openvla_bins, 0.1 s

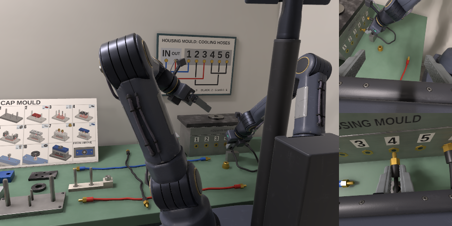R 293 160 1286, -19 57 80, 97 -4 25, 14. L 103 -29 964, 73 48 49, 45 21 -87, 110. Base. Camera 526, 4 -97 -25

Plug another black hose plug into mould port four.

127 127 130 128 128 128 3 128 128 128 128 128 128 255 128 128 128
